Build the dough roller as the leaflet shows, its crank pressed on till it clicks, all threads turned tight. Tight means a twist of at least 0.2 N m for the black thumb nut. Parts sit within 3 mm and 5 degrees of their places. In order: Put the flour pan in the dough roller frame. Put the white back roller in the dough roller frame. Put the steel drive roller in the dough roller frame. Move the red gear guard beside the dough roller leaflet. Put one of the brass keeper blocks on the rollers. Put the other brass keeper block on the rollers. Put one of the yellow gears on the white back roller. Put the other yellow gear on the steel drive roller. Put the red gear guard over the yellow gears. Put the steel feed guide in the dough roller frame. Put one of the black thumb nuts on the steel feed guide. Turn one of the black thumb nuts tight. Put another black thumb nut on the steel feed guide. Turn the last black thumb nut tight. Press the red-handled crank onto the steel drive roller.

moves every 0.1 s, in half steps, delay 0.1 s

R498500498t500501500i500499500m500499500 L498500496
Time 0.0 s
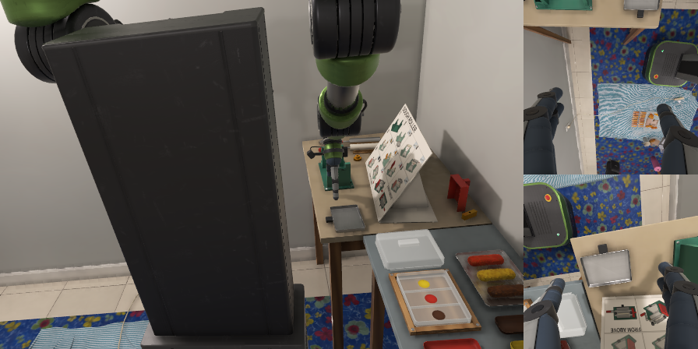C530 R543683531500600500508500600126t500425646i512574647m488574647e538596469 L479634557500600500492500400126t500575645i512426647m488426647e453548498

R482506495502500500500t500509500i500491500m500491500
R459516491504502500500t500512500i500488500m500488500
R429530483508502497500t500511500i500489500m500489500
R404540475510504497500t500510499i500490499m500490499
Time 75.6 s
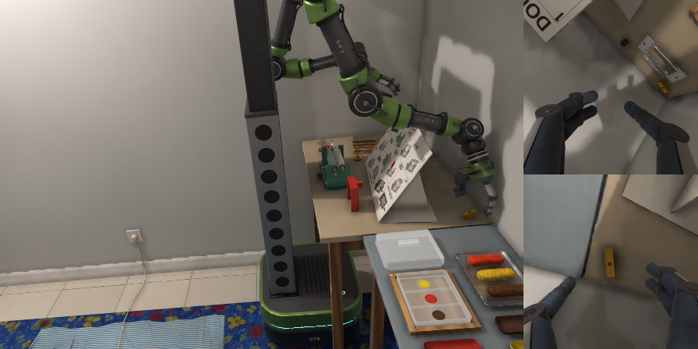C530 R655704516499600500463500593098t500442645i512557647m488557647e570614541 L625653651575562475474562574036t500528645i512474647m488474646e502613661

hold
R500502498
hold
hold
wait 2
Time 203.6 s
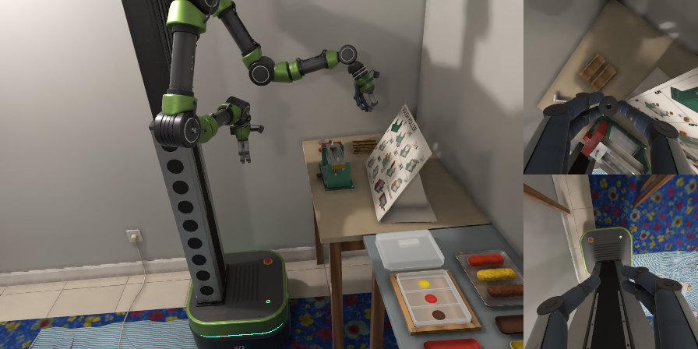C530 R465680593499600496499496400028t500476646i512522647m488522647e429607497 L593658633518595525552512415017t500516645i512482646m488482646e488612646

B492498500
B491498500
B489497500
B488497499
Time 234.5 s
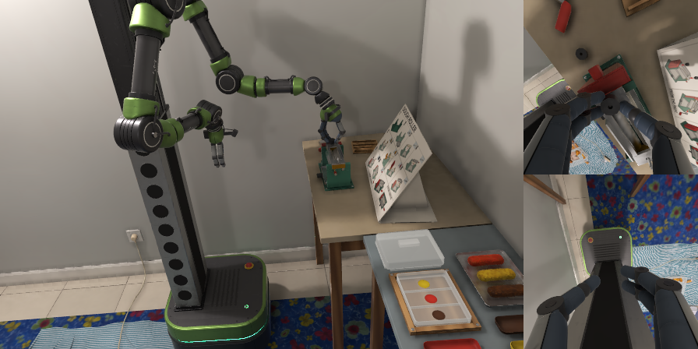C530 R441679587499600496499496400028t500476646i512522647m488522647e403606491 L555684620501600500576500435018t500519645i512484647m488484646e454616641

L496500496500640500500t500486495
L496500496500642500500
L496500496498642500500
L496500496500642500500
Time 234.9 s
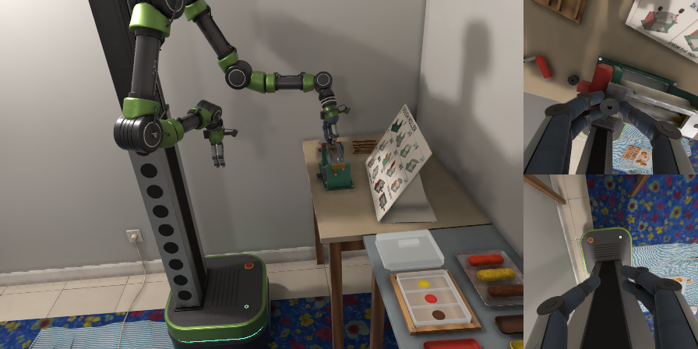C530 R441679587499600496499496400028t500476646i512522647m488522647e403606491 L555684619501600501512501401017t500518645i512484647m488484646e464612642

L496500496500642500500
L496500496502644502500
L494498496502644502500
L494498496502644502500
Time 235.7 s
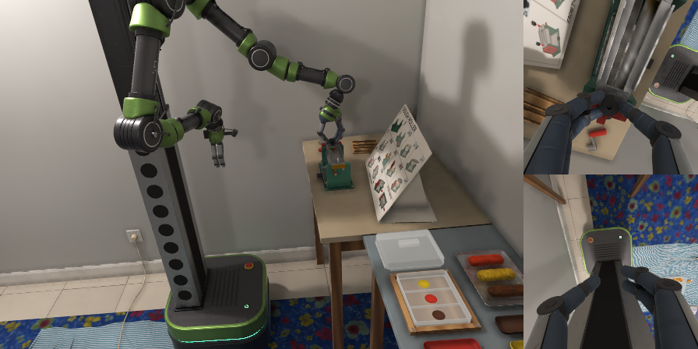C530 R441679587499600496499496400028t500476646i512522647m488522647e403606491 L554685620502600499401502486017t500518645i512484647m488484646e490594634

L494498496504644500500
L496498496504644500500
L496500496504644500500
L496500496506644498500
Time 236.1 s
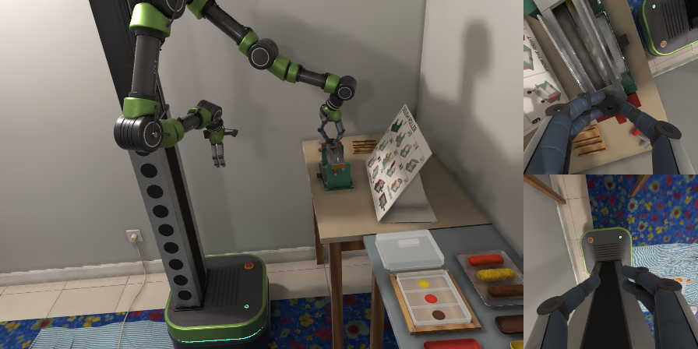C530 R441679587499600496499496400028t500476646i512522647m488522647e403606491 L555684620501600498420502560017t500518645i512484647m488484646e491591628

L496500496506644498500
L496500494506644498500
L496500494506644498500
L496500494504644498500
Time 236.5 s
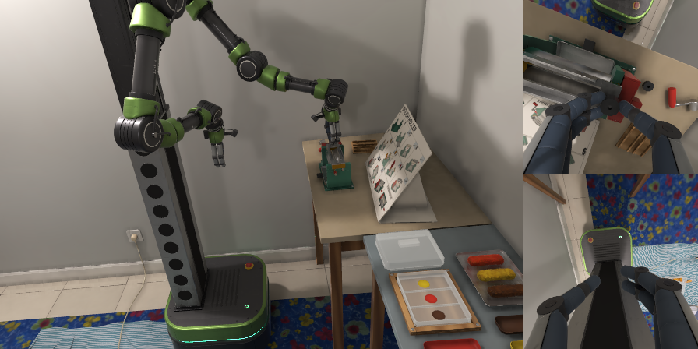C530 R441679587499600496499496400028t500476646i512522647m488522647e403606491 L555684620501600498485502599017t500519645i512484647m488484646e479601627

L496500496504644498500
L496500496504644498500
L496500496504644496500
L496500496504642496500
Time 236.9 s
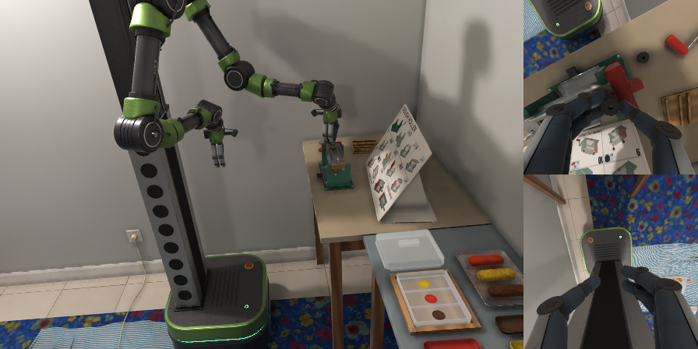C530 R441679587499600496498496400028t500476646i512522647m488522647e403606491 L555684620500600499560501580017t500519645i512485646m488485646e465610631

L496500496502640496500
L496500496502634496500
L498500496502606494500
L498500496502566494500
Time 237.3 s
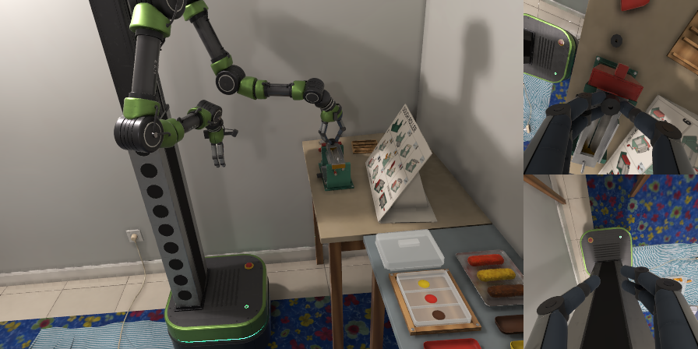C530 R441679587499600496498496400028t500476646i512522647m488522647e403606491 L555684620499600499598501517017t500519645i512485646m488485646e455615637

hold
hold
hold
hold
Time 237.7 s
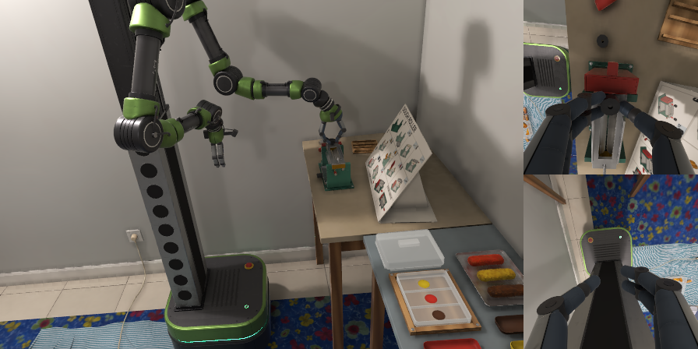C530 R441679587499600496499496400028t500476646i512522647m488522647e403606491 L555685620501600500600499497017t500519645i512484647m488485646e452616639

L498492496t500490496i500507497m500506498
L498484498t500497499i500502499m500502499
L498476498500486500500t500501500i500499500m500499500
L498470498500468500500t500502500i500498500m500498500
L496476496498432500500t500503500i500497500m500498500
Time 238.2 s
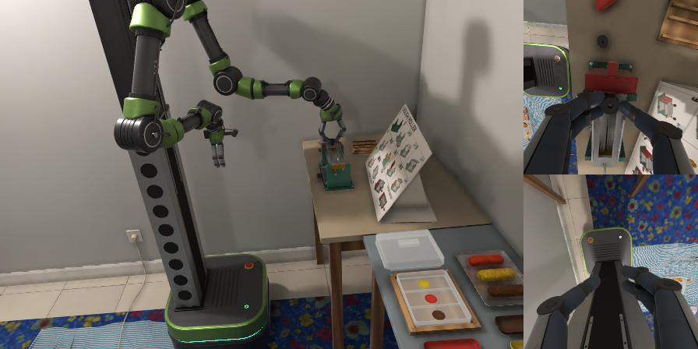C530 R441679587499600496499496400028t500476646i512522647m488522647e403606491 L555683620501600500600499498020t500520645i512483647m488483647e452616639

L496488496498400502500t500505500i500495500m500496500
L498496496498374502500t500503500i500494500m500494500
L500498498500360500500t500502500
L500500498500354500500
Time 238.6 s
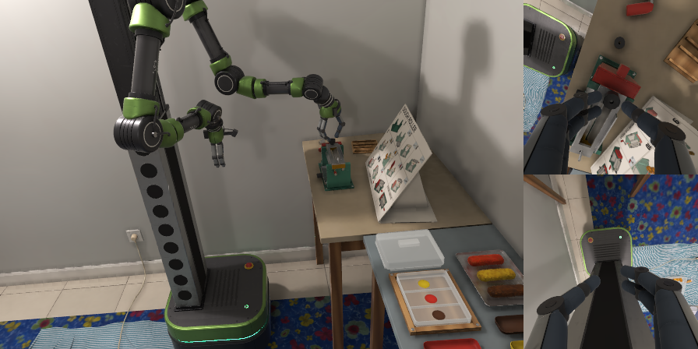C530 R441679587499600496499496400028t500476646i512522647m488522647e403606491 L554680620500600499591500542028t500524645i512479647m488479647e455615636

L498500498500352500500
L498500498500352500500
L498500498500352500500
L498498498500352502500
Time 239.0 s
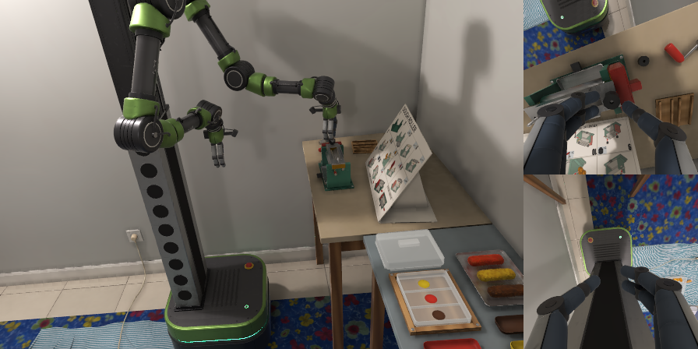C530 R441679587499600496499496400028t500476646i512522647m488522647e403606491 L555680620501600498532501595031t500525645i512476647m488476647e467609630

L496498498500352502500
L496498500500352502500
L494498500500352502500
L494496500498352502500
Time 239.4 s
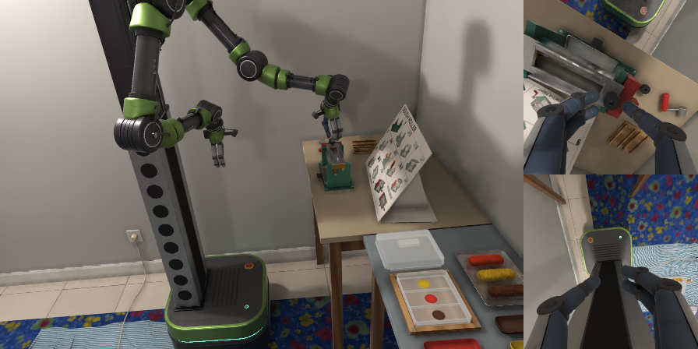C530 R441679587499600496499496400028t500476646i512522647m488522647e403606491 L555680619502600499453502588031t500525645i512476647m488476647e481600627

L492496499498352502500
L492496499498354502500
L494496496498354502500
L496498498496352502500
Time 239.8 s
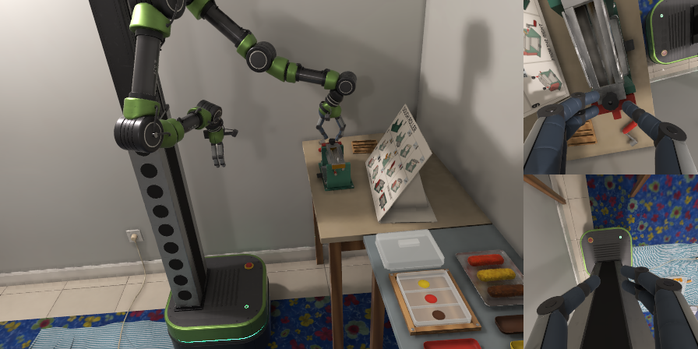C530 R441679587499600496499496400028t500476646i512522647m488522647e403606491 L554680619502600500404502527031t500525645i512476647m488476647e489594630

L496498498496352502500
L496498498496352502500
L496500496496352502500
L496500496496352500500
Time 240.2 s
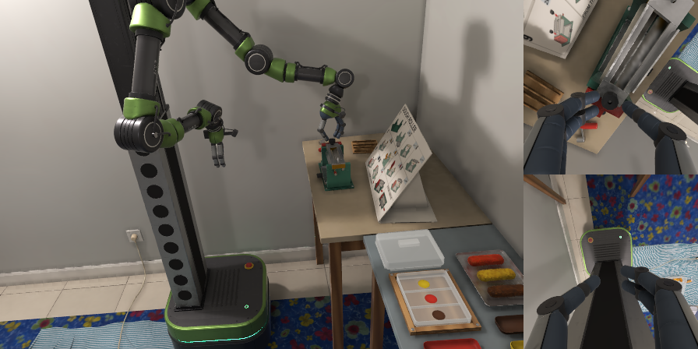C530 R441679587499600496499496400028t500476646i512522647m488522647e403606491 L555680619502600500414502449031t500525645i512476647m488476647e485599637

L496500496496352500500
L496500496496352500500
L496498496496352500500
L496498496498354500500
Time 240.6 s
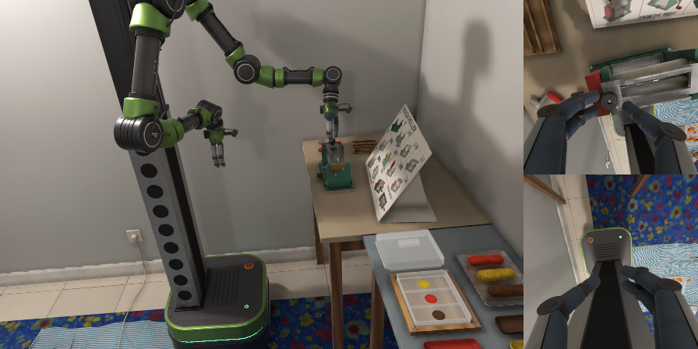C530 R441679587499600496499496400028t500476646i512522647m488522647e403606491 L555680619501600500478501402031t500525645i512476647m488476647e471608641

L498500498498354500500
L498500496498356498500
L498500496498358498500
L500504496498382496500
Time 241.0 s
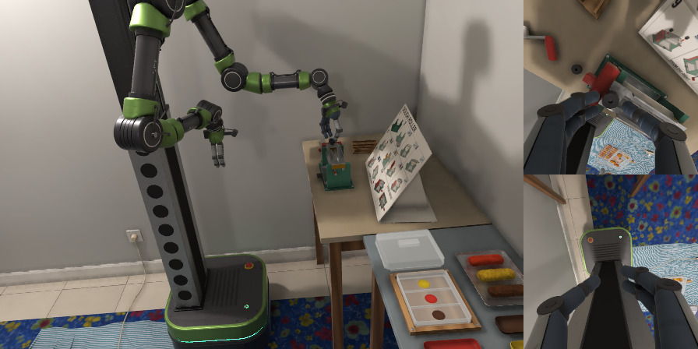C530 R441679587499600496499496400028t500476646i512522647m488522647e403606491 L555680620500600501555500417031t500525645i512476647m488476647e458614642

L500508494498412496500
L500516494498446498500
L498522494
L496520496
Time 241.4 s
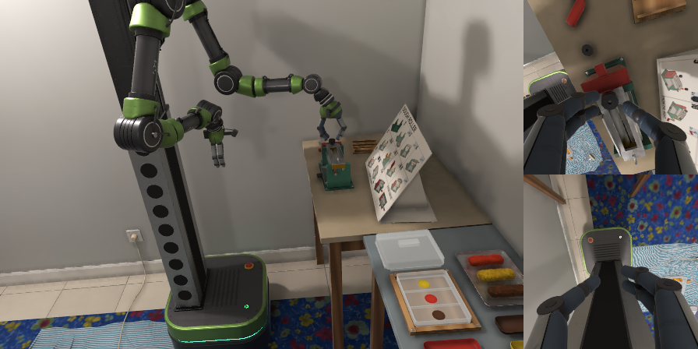C530 R441679587499600496499496400028t500476646i512522647m488522647e403606491 L555681620501600500591499458031t500525645i512476647m488476647e452616641

hold
L496506496
hold
L498502496
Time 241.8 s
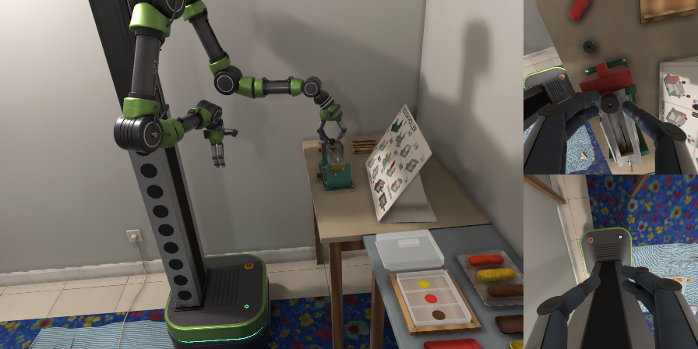C530 R441679587499600496499496400028t500476646i512522647m488522647e403606491 L555684620501600500593499463031t500525645i512476647m488476647e452616641

hold
Lt500496500i500505500m500505500
L498502496500504500500
L498504496500508500500t500496500i500505500m500505500
L498504496500510500500t500496500i500505500m500505500
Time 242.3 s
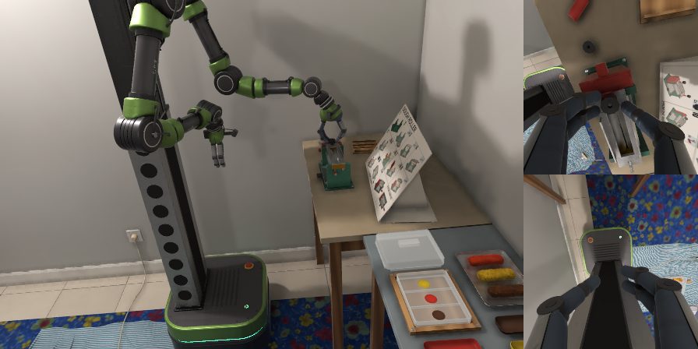C530 R441679587499600496499496400028t500476646i512522647m488522647e403606491 L555684620501600500593499462025t500522645i512479647m488479647e452616641

L498504496500510500500t500496500i500505500m500505500
L498502496500510500500t500496500i500501500m500505500
L496502496502524500500t500501500i500500499m500502500
L496502496502558500500t500496498i500506498m500503498
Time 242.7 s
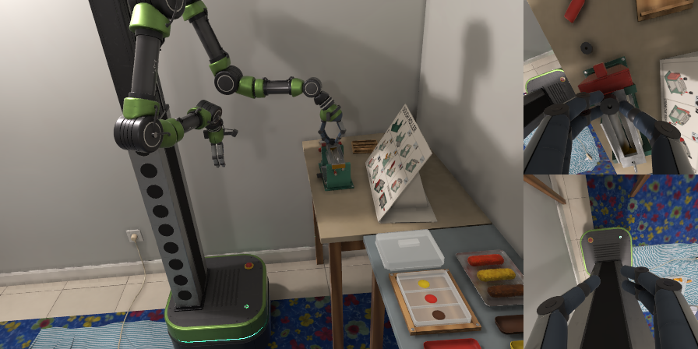C530 R441679587499600496499496400028t500476646i512522647m488522647e403606491 L555684620501600499590499457019t500519646i512481647m488484647e453616641

L496502496502592500500t500491496i500510497m500507497
L498502496502620500500t500492497i500508498m500504498
L498500494500634498500t500491497m500504499
L498500494500640498500t500490497i500507498m500505499
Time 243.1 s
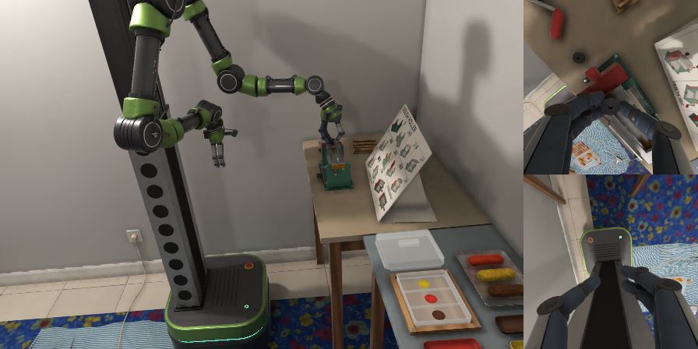C530 R441679587499600496498496400028t500476646i512522647m488522647e403606491 L555685619501600501567500426017t500518645i512483646m488486646e456615642

L498500494500642498500t500489496i500509497m500506498
L498500496500644500500
L496500496500644500500t500489496i500511496m500508497
L496500496502642500500t500488496i500512496m500509497
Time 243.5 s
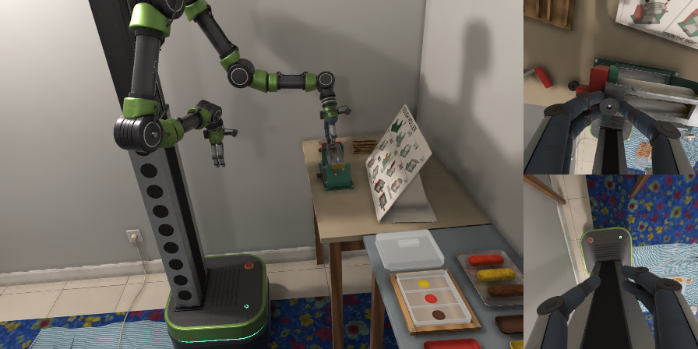C530 R441679587499600496499496400028t500476646i512522647m488522647e403606491 L554685619502600501496501400016t500517644i512483647m488485646e468610642

L496498496502642500500
L494498496502642502500
L494496496502642502500
L492496497502642502500
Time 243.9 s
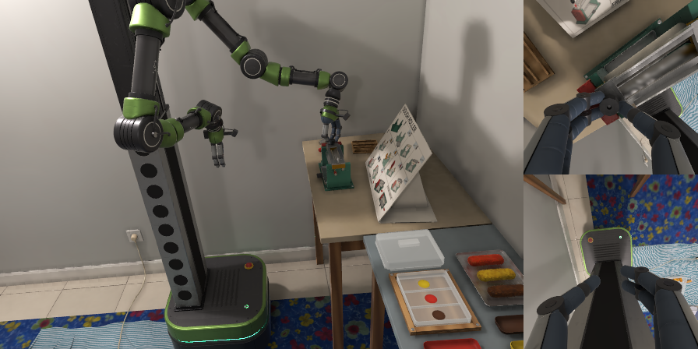C530 R441679587499600496499496400028t500476646i512522647m488522647e403606491 L554685620502600500427502432016t500517644i512483646m488485646e482601639

L492496497504644502500
L492496497504644502500
L494496494504644500500
L494498494504644500500
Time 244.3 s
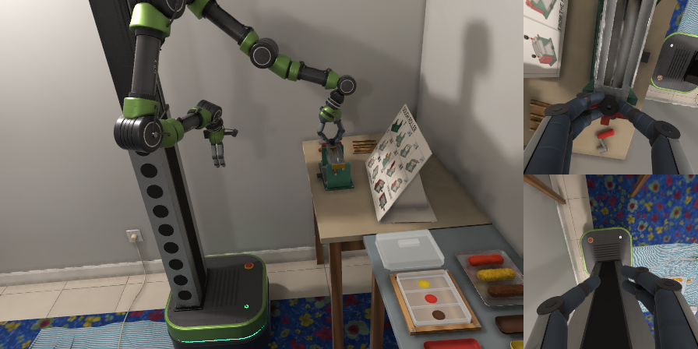C530 R441679587499600496499496400028t500476646i512522647m488522647e403606491 L554685620501600499400501502015t500517644i512483646m488485646e493590632

L496498494504644498500
L496500494504644498500
L498500494504644498500
L498500494504644498500
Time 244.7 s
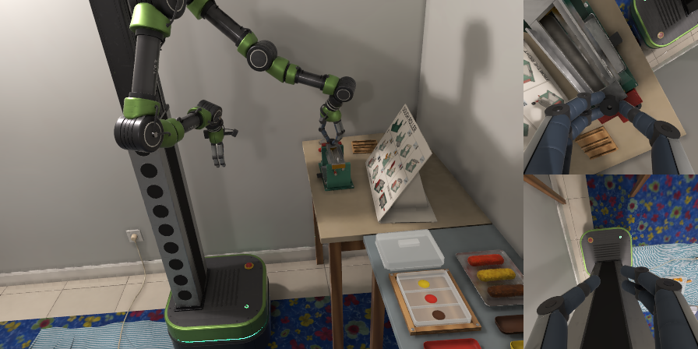C530 R441679587499600496499496400028t500476646i512522647m488522647e403606491 L555685620501600498430502571015t500517645i512484646m488485646e488594627

L496500494506644498500
L496500494506644496500
L496500494504646496500
L496500494504646496500i500509497
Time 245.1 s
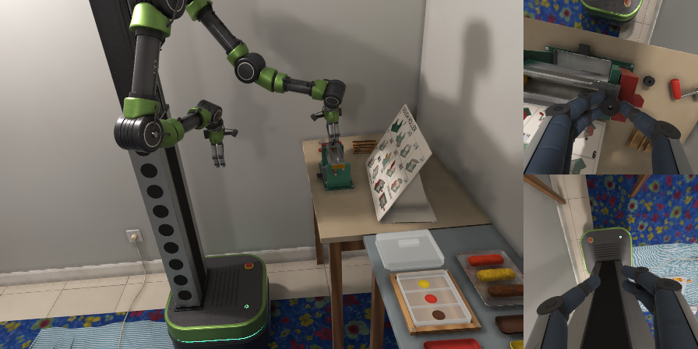C530 R441679587499600496499496400028t500476646i512522647m488522647e403606491 L555685620500600498500502600016t500518645i512485646m488486646e475604628

L496500494504646496500
L496500494504644496500
L496500496504642496500
L496500496502638496500
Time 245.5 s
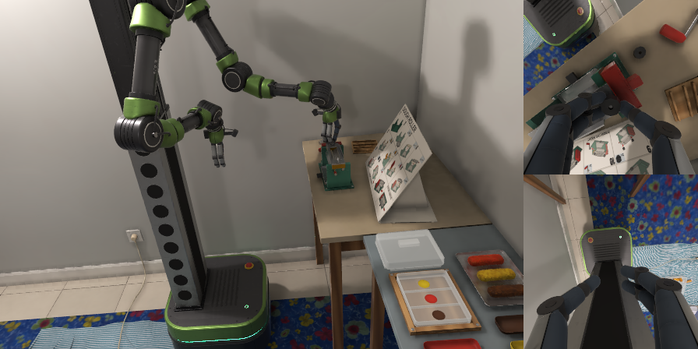C530 R441679587499600496498496400028t500476646i512522647m488522647e403606491 L555685620500600499571501570016t500519645i512485646m488487646e461612633

L498500496502630494500
L498500496502596494500
L500500496502556494500
hold
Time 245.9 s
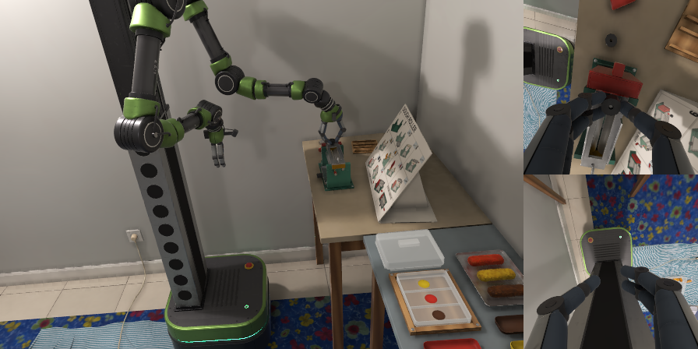C530 R441679587499600496498496400028t500476646i512522647m488522647e403606491 L555685620500600500600500507016t500519645i512485646m488487646e453616638

Lt500485494i500508497m500506497
Lt500488495i500507497m500505498
Lt500490497i500506498m500504499
L498496496t500495498i500504499m500503499
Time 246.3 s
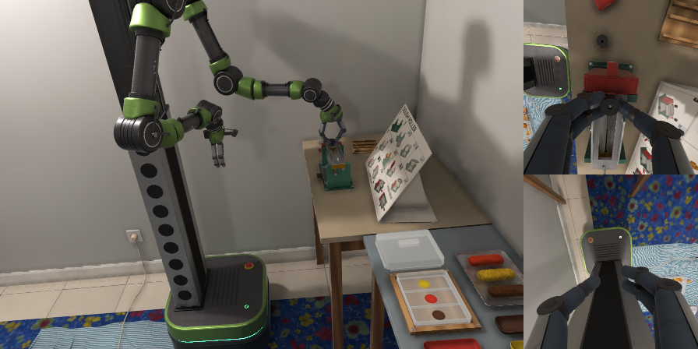C530 R441679587499600496499496400028t500476646i512522647m488522647e403606491 L555685620501600500600499497016t500518645i512483646m488486646e452616639

L496488496t500499500i500501500m500501500
L496480496500494500500t500502500i500499500m500499500
L498472496500482500500t500502500i500498500m500498500
L498472496498454500500t500503500i500497500m500497500
L496484496498420500500t500505500i500494500m500493500
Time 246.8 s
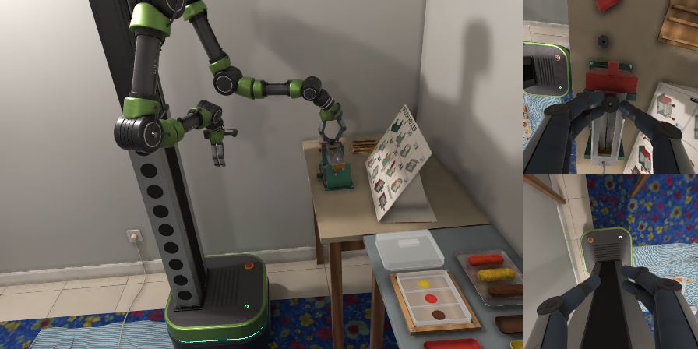C530 R441679587499600496499496400028t500476646i512522647m488522647e403606491 L555682620501600500600499500020t500520645i512482647m488484647e452616639

L498494498498388500500t500504500
L498498498500366500500m500495500
L500498498500356500500
L500498498500352500500
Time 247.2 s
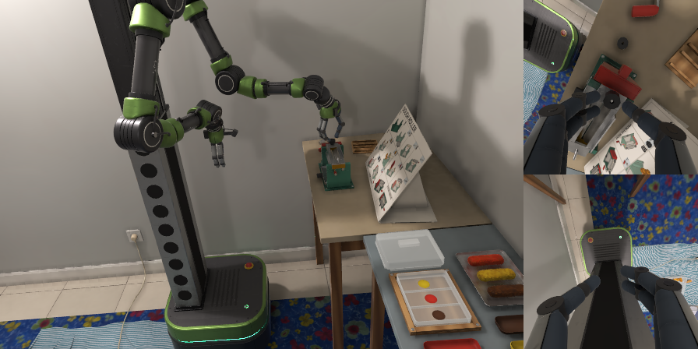C530 R441679587499600496499496400028t500476646i512522647m488522647e403606491 L554681620501600499587500549030t500525645i512477647m488478647e456615636

L500498498500352500500m500499500
L498500498500352500500
L498500498500354502500
L496498498500354502500
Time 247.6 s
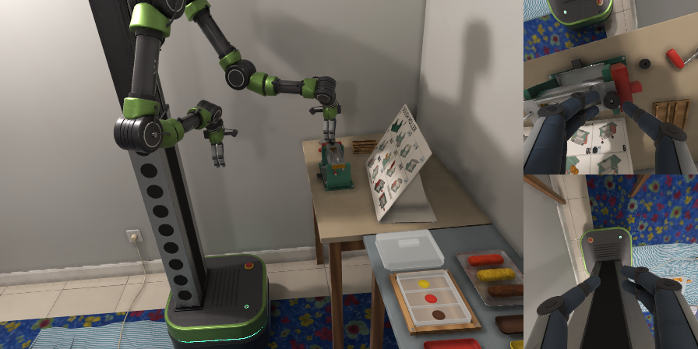C530 R441679587499600496499496400028t500476646i512522647m488522647e403606491 L555680620502600498524501597031t500525645i512476647m488476647e468608630

L496498500500352502500
L496498500500352502500
L494498500498352502500
L492496499498352502500
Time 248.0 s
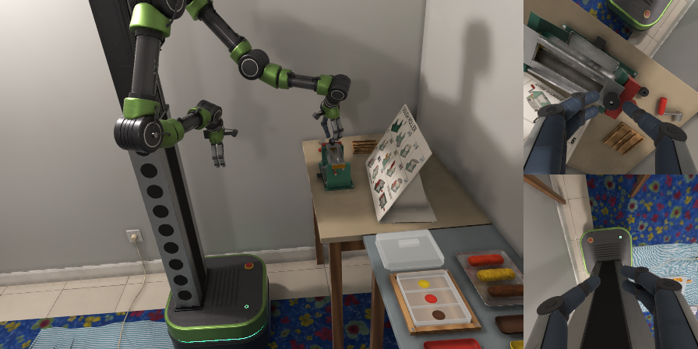C530 R441679587499600496499496400028t500476646i512522647m488522647e403606491 L555681619502600499446502584031t500525645i512476647m488476647e482599627

L492496499498352502500
L494496498498352502500
L494496498498352502500
L496498496498354502500
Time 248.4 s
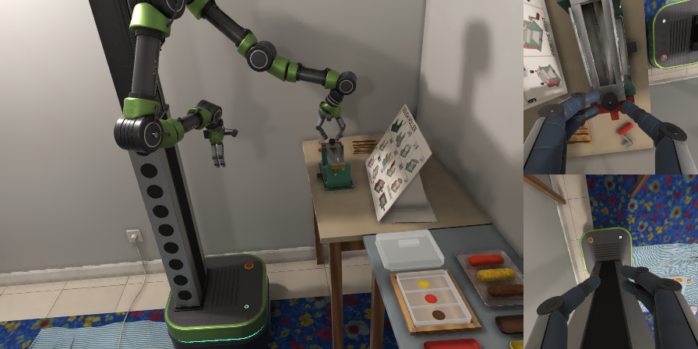C530 R441679587499600496499496400028t500476646i512522647m488522647e403606491 L554680619502600500402502519031t500525645i512476647m488476647e490594631

L496498496496354502500
L496500496496352500500
L496500496496352500500
L496500496496352500500
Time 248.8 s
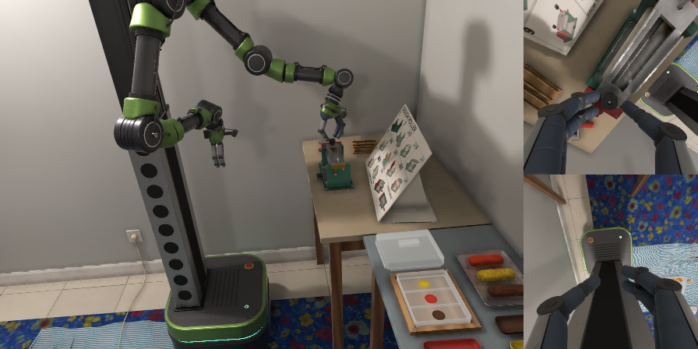C530 R441679587499600496499496400028t500476646i512522647m488522647e403606491 L555680619502600500418502442031t500525645i512476647m488476647e484600637

L496498498496352500500
L496498496496352500500
L496500498496352500500
L498500496496354500500
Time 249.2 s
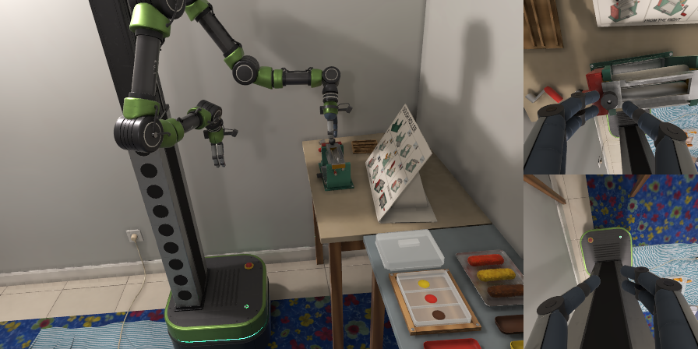C530 R441679587499600496499496400028t500476646i512522647m488522647e403606491 L555680619502600500486501401031t500525645i512476647m488476647e470609642

L498500498498354500500
L498500496498356500500
L498500496498366498500
L500506494498394496500
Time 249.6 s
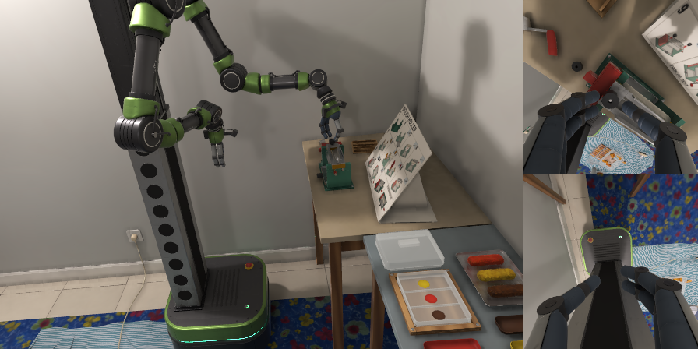C530 R441679587499600496499496400028t500476646i512522647m488522647e403606491 L555680620500600501562500421031t500525645i512476647m488476647e457615642

L500512494498426496500
L500520494498458498500
L498522496
L496518496
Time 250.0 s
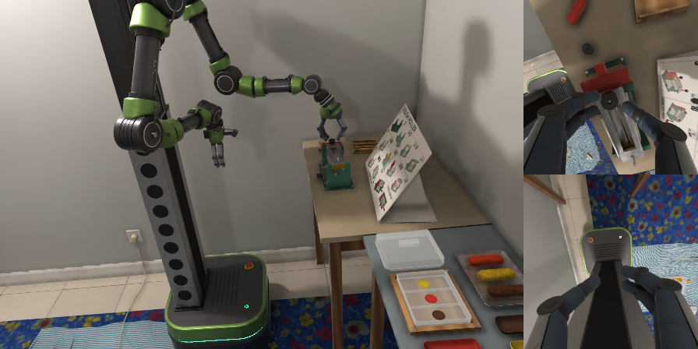C530 R441679587499600496499496400028t500476646i512522647m488522647e403606491 L555682620501600499592499460031t500525645i512476647m488476647e452616641

hold
hold
hold
L498502496502504500500t500499501i500503500m500502500
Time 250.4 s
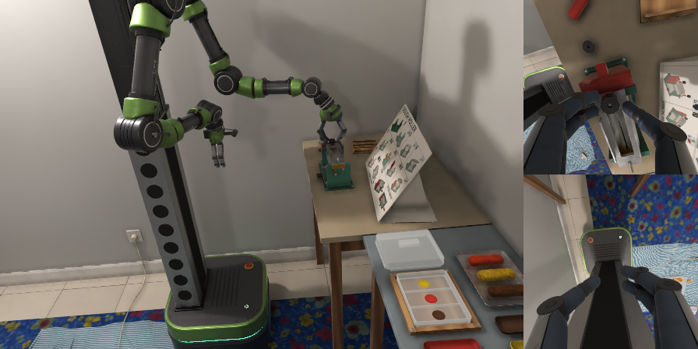C530 R441679587499600496499496400028t500476646i512522647m488522647e403606491 L555684620501600499593498463031t500525645i512476647m488476647e452616641

L498502496502506500500t500496501i500506500m500505500
L498504496502510500500t500495500m500505500
L498504496500510500500t500494500i500506500m500505500
L498504496500512500500t500494500i500506500m500505500
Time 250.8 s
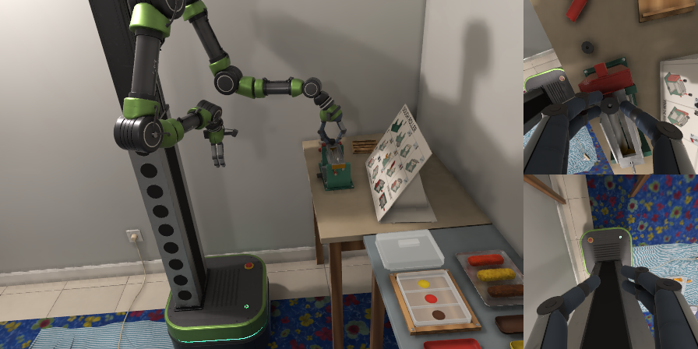C530 R441679587499600496499496400028t500476646i512522647m488522647e403606491 L555684619501600500591499460023t500521646i512481647m488480647e452616641

L498502496500516500500t500499500i500501500m500505500
L496502496500546500500i500501499m500505500
L496502496502582500500t500493497i500507497m500504498
L498502496502614500500t500482493i500515495m500509496
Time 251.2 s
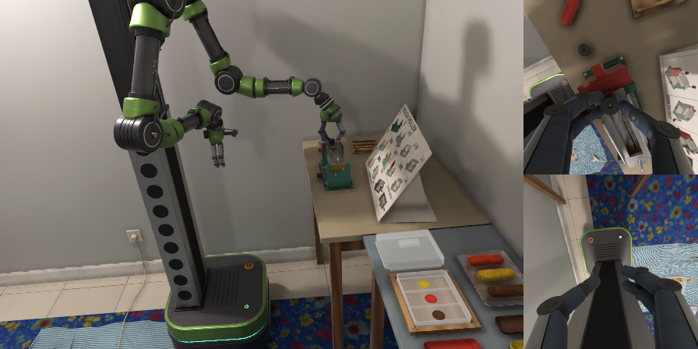C530 R441679587499600496499496400028t500476646i512522647m488522647e403606491 L555685619501600500585499447019t500520646i512482647m488485647e453616641

L498500496502630500500t500475488i500520492m500514493
L498500496500638500500t500473486i500523491m500516493
L498498496500642498500t500474487
L498498496500642500500i500524490
